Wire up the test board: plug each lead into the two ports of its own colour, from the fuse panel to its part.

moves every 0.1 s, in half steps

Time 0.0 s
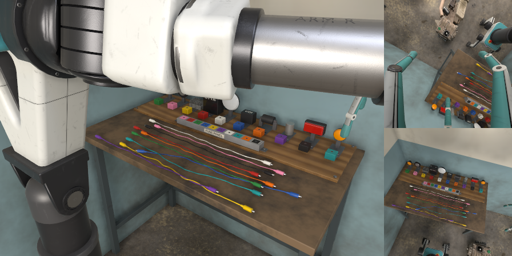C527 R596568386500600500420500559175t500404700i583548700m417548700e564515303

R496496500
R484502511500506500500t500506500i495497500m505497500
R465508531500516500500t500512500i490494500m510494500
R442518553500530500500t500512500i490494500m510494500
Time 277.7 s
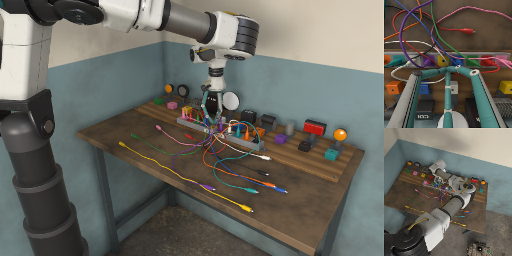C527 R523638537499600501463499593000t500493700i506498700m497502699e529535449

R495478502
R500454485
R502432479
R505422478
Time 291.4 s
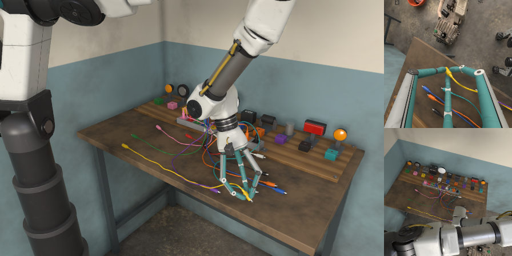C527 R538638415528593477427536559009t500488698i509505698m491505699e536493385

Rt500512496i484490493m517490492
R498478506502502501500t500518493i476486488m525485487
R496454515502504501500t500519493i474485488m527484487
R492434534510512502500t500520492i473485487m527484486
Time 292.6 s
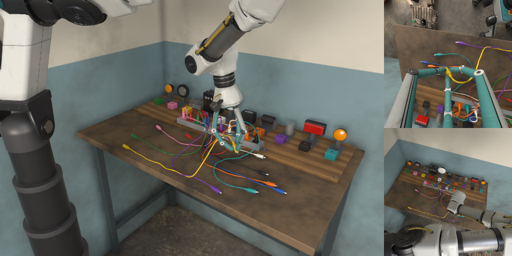C527 R533617449518598498452511587007t500489697i508505698m492505698e534490378

R476468631527530503500
R478474632527530503500
R476478631529530504500
R478482632528532506500
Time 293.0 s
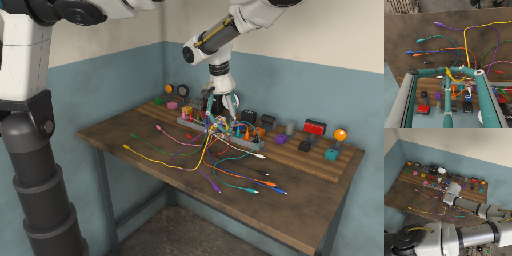C527 R529613471517598509468497595007t500489697i508505698m492505698e537496386

R475484633528532506500
R477488634529534504500
R475492633531534505500
R478496628533536505500
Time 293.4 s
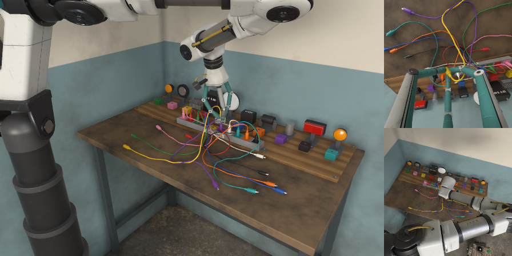C527 R526611493517596521486482597007t500489697i508505698m492505698e540504397

R478500621533536505500
R480504611533536505500
R482508603533536503500
R483510591533538503500
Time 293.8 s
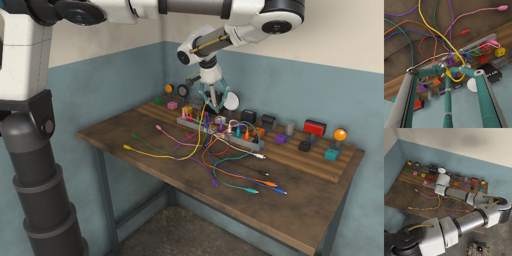C527 R523612512520592533506465594007t500489697i508505698m492505698e541511407

R485512581533538503500
R489516567533538505500
R489520556533536505500
R489524545531534505500e495528531
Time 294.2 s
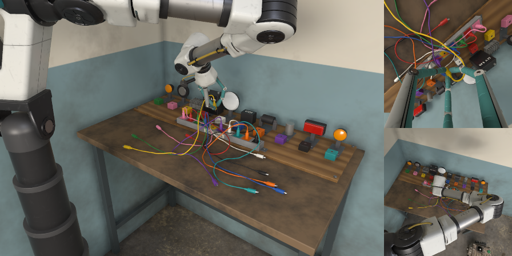C527 R522615523525586544525450583007t500489697i508505698m492505698e540517415

R490528537529532504500e495526533
R494534530523522503500e494524528
R495538522e494524524
R497532512506506501500e496518514
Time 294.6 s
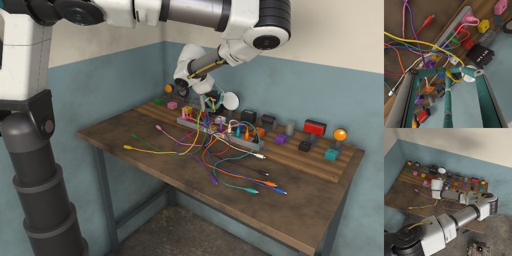C527 R522619528529582550535443574007t500489697i508505698m492505698e539522420

Re497512507
hold
R498500499500500500500
hold
hold
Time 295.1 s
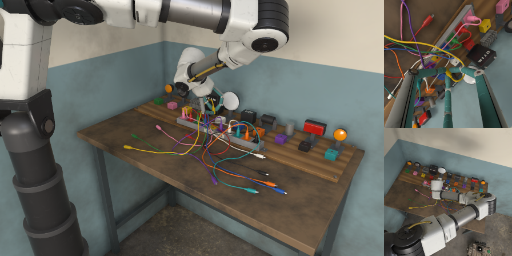C527 R522622529530581550536442573007t500489697i508505698m492505698e539523421

hold
hold
R497496497
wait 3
R503500499489500510500
R506506502479500519500
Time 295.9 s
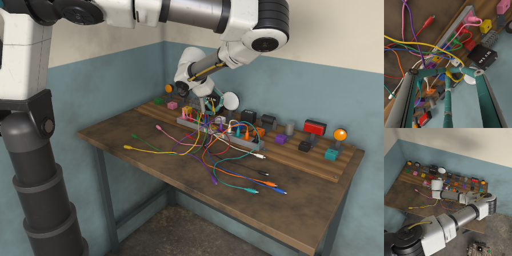C527 R522622529528583548537445575007t500489697i508505698m492505698e539523421

R509510504470500529500
R507514505467500531500
R508514506466500533500
R506516507466498533500
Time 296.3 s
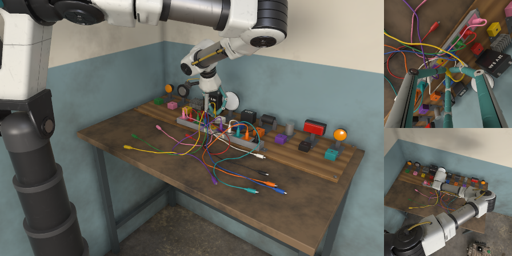C527 R523626529513594532544465583007t500489697i508505698m492505698e539521424

R506516507465498535500
R504518506465498535500
R504518506465500535500
R502520505465500535500
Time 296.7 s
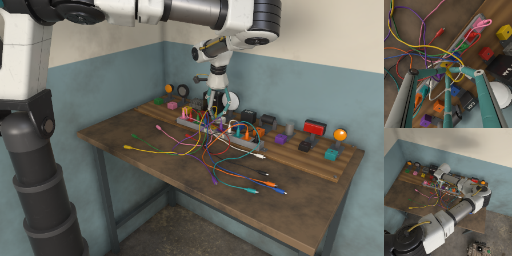C527 R524630529495599514548490587007t500489697i508505698m492505698e537522432

R503518508466500533500
R501518507466500533500
R500520504473500528500
R498520504480500522500
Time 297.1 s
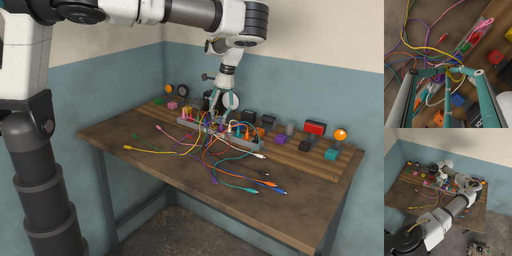C527 R523633529478598497548513587007t500489697i508505698m492505698e533525444

hold
R496508498493500506500
hold
R496498498
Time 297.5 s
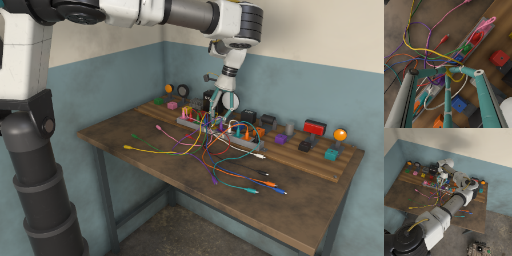C527 R523635529474596493547519586007t500489697i508505698m492505698e531528449

hold
hold
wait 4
R498502499497498501500
R498506499495498502500
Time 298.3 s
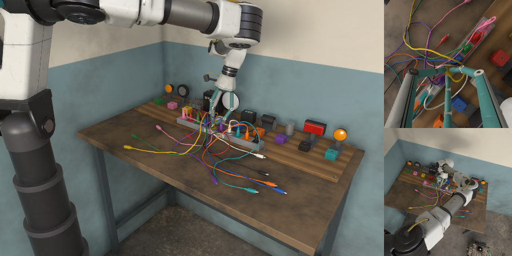C527 R523635529474596492547519586007t500489697i508505698m492505698e531528449

R499508502
R501508503
R500504504
R502500505
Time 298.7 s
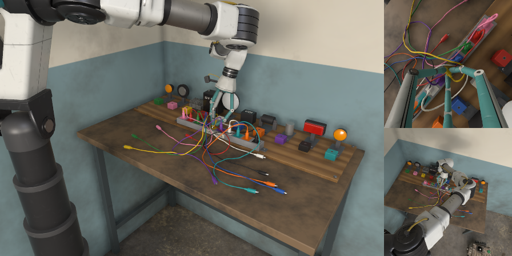C527 R523637529473596491546521586007t500489697i508505698m492505698e529529452

R501498507
R502498510
R503498508
R503498508
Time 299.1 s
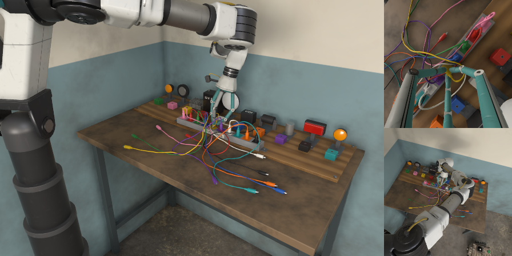C527 R524637531473596490546521586007t500489697i508505698m492505698e528530454

R501500507
R502500505
R501500503
hold
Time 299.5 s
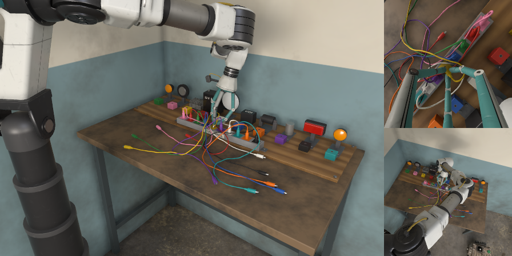C527 R525637532473596490546521586007t500489697i508505698m492505698e527530455

hold
hold
R494496493511500490500e518486473
R491496490523500477500
R487494484533500469500
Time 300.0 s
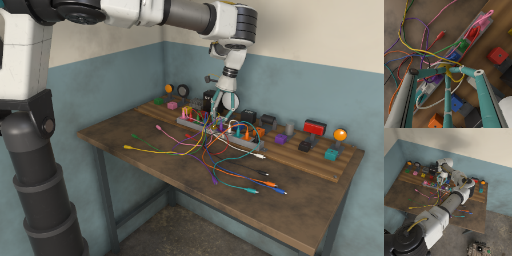C527 R525637532477597494547516587007t500489697i508505698m492505698e530528452

R485494480537500466500
R482496481537500464500
R480498481537500464500
R480500481539500465500
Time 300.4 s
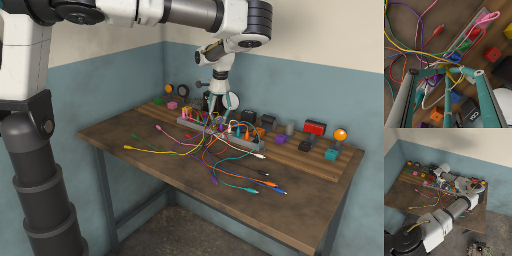C527 R524637531494599511548493588007t500489697i508506698m492505698e535525438

R480502481539498465500
R480504481538498466500
R479506482536498468500
R482506486527500477500
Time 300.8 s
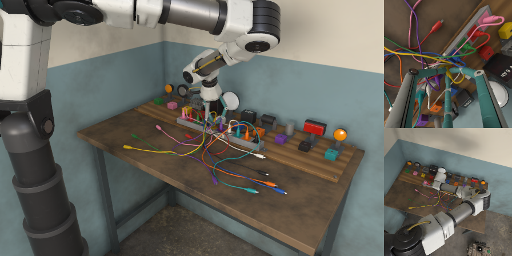C527 R523636529514593533543464583007t500490697i507506698m491506699e537526429

R485506489517500486500
R492506494
R496508494
R497508497
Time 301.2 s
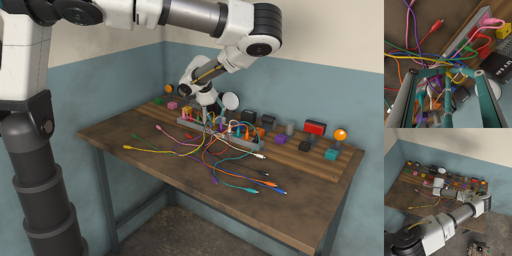C527 R522637529520590539540456580007t500490697i507506698m491506698e538527426

R499508497
R498510499
R497510497
hold
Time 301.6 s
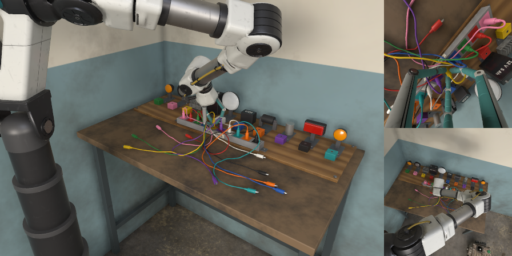C527 R522637529520590540540455580007t500490697i507507698m491506698e537527426

R497508497
hold
hold
R496502498t500518493i475483487m527483486
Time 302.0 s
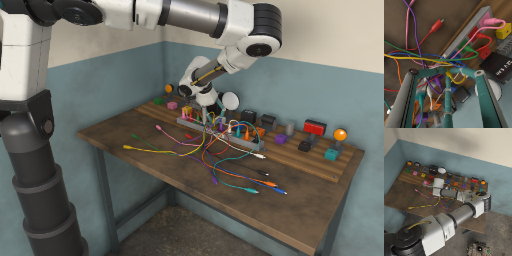C527 R522637529520589540540455580007t500490697i507507698m492506698e537527426

R496496498t500508497i488490494m514491493
R496494498t500497501i502499500m500499499
R497494497497500501500t500494503i506501502m495502501
R498490499489500506500t500495503i506502502
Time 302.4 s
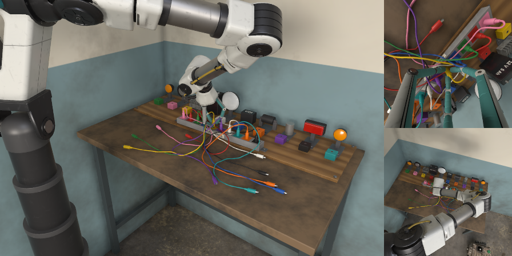C527 R522637529520590539540456580015t500485699i511507699m488507699e538527426

R501484503478500510500t500496502i506501501m495502501
R501478507470500515500t500499500i504501501m498501501
R501476507464500517500t500501499e494482550
R501476507462500518500m501500500
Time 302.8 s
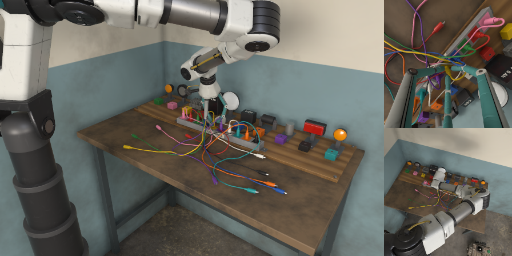C527 R522635529513596524543473586021t500484699i515508700m485508700e537525431

R499474508461498520500
R501474509461500520500i499500500
R499474508463500519500
R498478506474500515500
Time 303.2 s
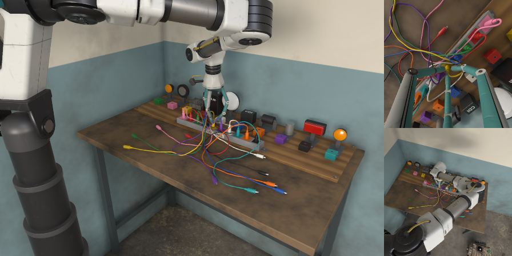C527 R522632529502600504545495589020t500485699i515508700m486508700e535524440

hold
hold
hold
hold
hold
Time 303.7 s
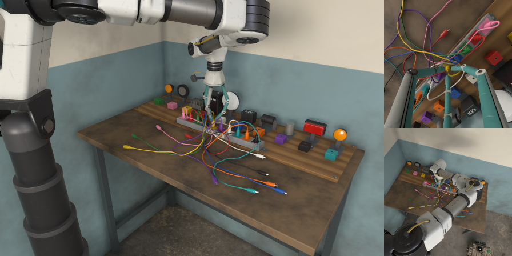C527 R522631529500600500545500589019t500485699i515508700m486508700e534524444

R500498500
R502498501t500502501i496498500m503498500
Rt500504501i494497500m505497500
Rt500504500i494497499
Rt500506500i494497500m505497500
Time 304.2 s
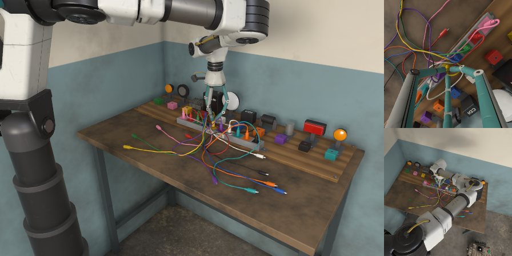C527 R522631530500600500545500589010t500488700i509506700m490506700e534524444

Rt500506500i495497500m505497500
Rt500505500i495497500m505497500
Rt500502499i497498499m502499499
Rt500507497i492495496m508495496
Rt500511496i486492494m513492494
Rt500513495i484490492m516490493
Ri484491493
hold
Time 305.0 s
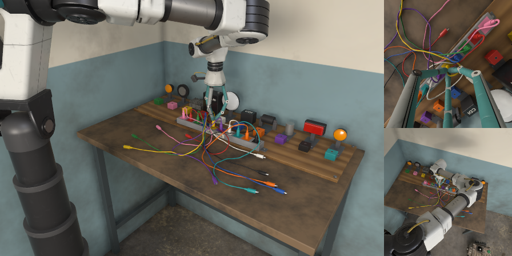C527 R522631529500600500545500589001t500493699i505503700m494504700e534524444

hold
Rt500512496i486492494m513491494
R494498498t500511496i487492494m512492494
R494500498t500510497i487493495m512492495
R494502498i488493495m511493496
R495506496t500509497
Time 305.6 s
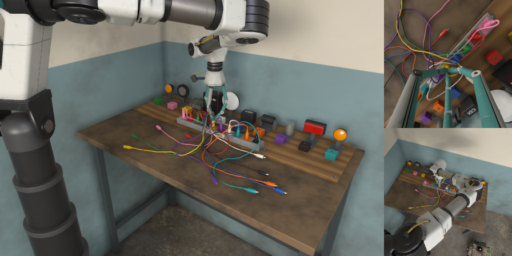C527 R522631529500600500545500589001t500493700i505504700m494505700e534524444

R495512496i489493495
R498516495m510493496
R498520495
R498524495
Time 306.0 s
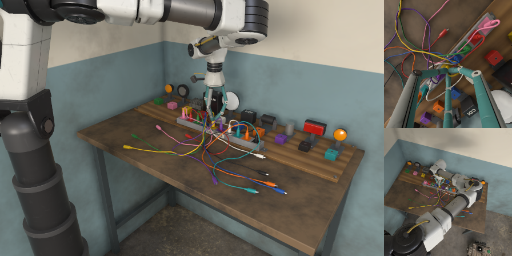C527 R522631530500600501545499589001t500494699i505504700m494505700e534524444

R497526492i489493496
R497530492
R499528493
hold
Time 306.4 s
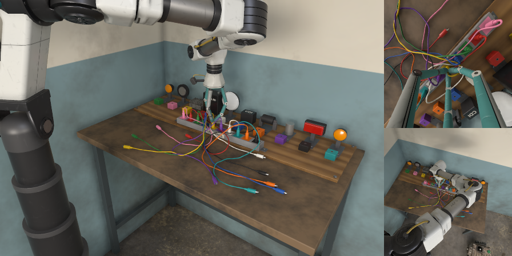C527 R522633529500600501545499589001t500493699i505504699m494505699e533525444

hold
hold
R499514493
R500506496
R500500496
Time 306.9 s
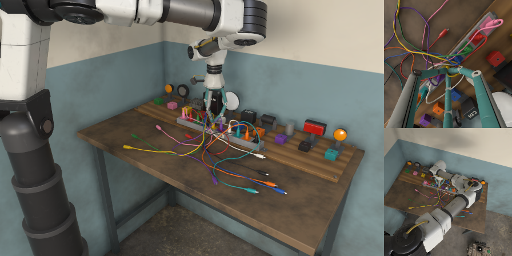C527 R522633529500600501545499589001t500493699i505504699m494505699e533525444

R500496496
R500492496
R499492497
hold
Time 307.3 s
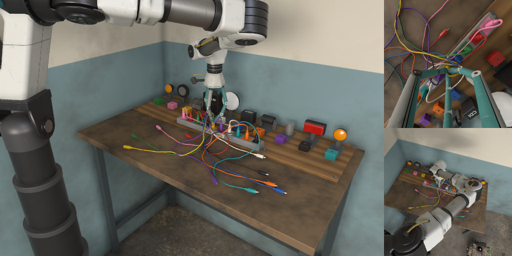C527 R522633529499600500545500590001t500493699i505504700m494505700e533525444

hold
hold
Rt500507497i492494496m508494496
R496496498t500499499i500499498m500499498
R496494498t500491499i508504499m492503499
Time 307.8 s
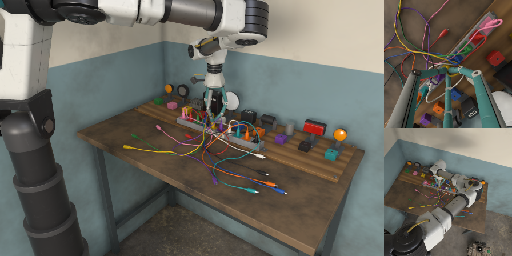C527 R522633529500600500545500589002t500492699i506504700m494505699e534525444

R494488498t500489500i511506500m489505500
R494466498t500490501i511506501m490505501
R491442496t500496501i505503501m496503501e508476491
R476424485505494504500e517466466
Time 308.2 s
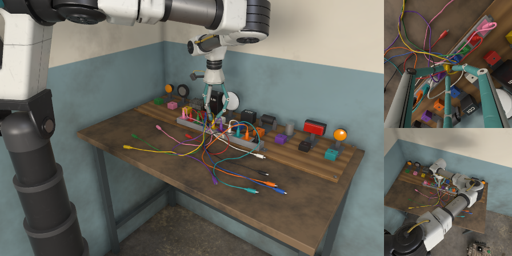C527 R521629529500600500545500589026t500480700i517510700m483510700e534523443

R458420471511488509500e524460445
R436444453520482515500
R419476441524478519500
R420522439525476522500
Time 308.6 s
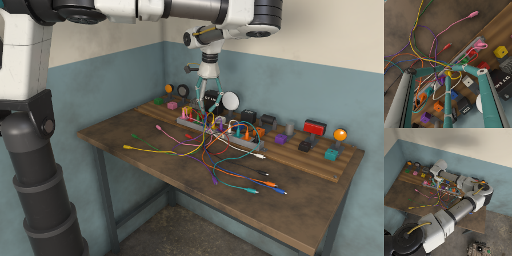C527 R511620523492599510536494593026t500481700i517510700m483510700e538518433

R428556449525478522500
R450576463520482519500
R466582477515486515500
R484572487509490508500
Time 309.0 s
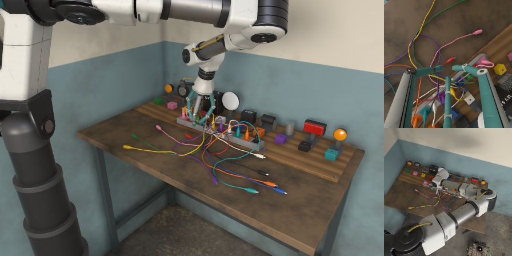C527 R503629518481597518528487595026t500481700i517510700m483510700e539519425

R492560494
R495538496504498502500
hold
hold
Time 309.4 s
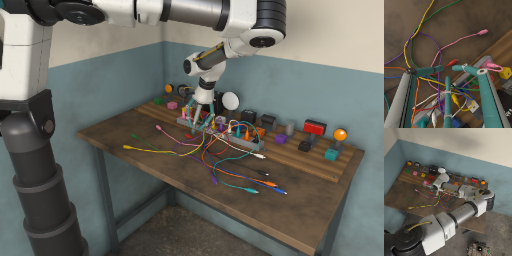C527 R503637518479596520527485595026t500481700i517510700m483510700e539522426

hold
hold
R488510508502502501500t500504500i497498500m503498500
R477522518503502503500t500506498i492495497m507495497
R470532524505502504500t500519493i477486490m523486490
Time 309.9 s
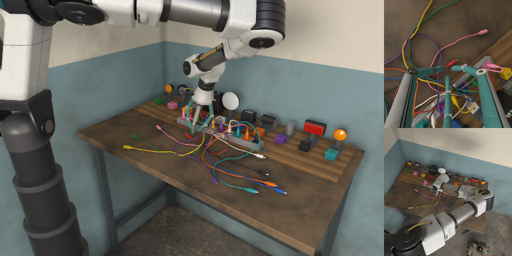C527 R501639519479595521527485595019t500484699i513508699m486508699e538523427

R473534523505502504500t500501500i500499500m500500501
R477532518i507504503m493504503
R483528510t500493503
R489522506m497502501
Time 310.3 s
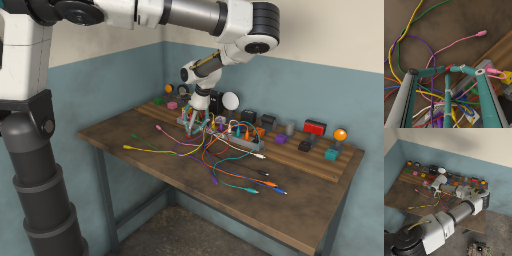C527 R498644523477595523528484595016t500486699i512507699m487507699e537527431

R492516503
R496516500
R496514498
R496512500
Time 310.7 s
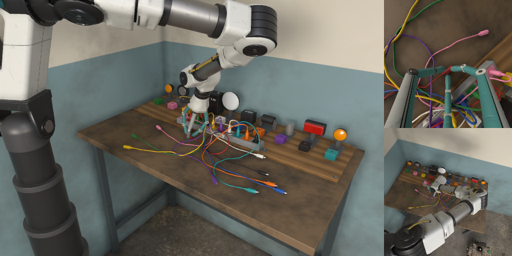C527 R497647523477594523528483594017t500485699i513507699m487508700e536528432

R495510502i500501501
R491508505
R491508507i500503502
Ri500504503
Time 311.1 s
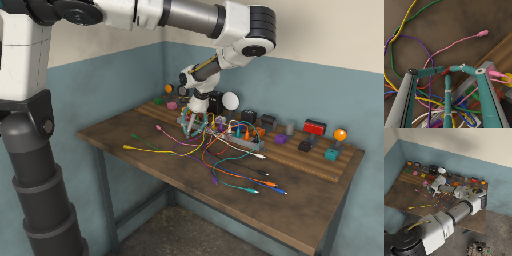C527 R496647524477594524528483594016t500485699i512504697m487508700e536529433

Ri502505503
Ri500504502
hold
Rt500499500
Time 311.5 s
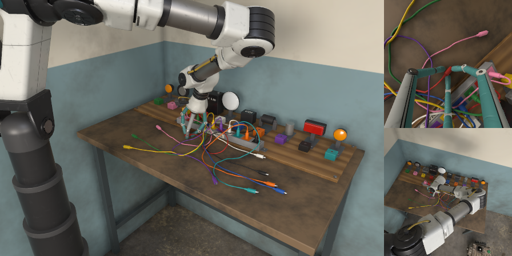C527 R496648525477594524528483594019t500485699i514510700m487508699e536530433

Ri499500501
hold
Ri499498500
Rt500502501m502499500
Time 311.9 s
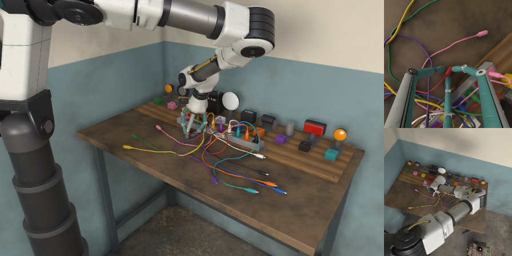C527 R496648525477594524528483594019t500485699i514511700m487508699e536530433

R500504496501500503500t500504500i499497499m504498500
R501504494504500506500t500504500
Rt500502499i496496499m503498499
R501504494t500506498i489493497m508495497
